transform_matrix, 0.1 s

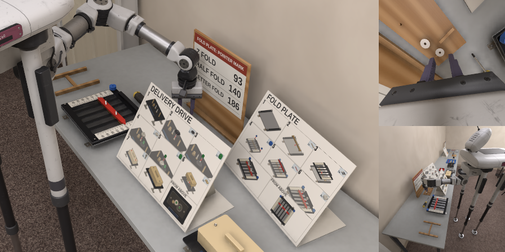R 675 -271 853, 0 0 -100, -59 81 1, 33. Base. Camera -598 -1050 1909, 69 41 -60, 53 -84 3
matrix: -0.811 -0.585 -0.005 0.675 -0.585 0.811 0.004 -0.271 0.001 0.006 -1.000 0.853; gripper: 0.033
base: 0.000 0.000 0.000

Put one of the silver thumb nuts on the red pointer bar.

matrix: -0.788 -0.616 0.000 0.677 -0.616 0.788 -0.005 -0.275 0.003 -0.004 -1.000 0.853
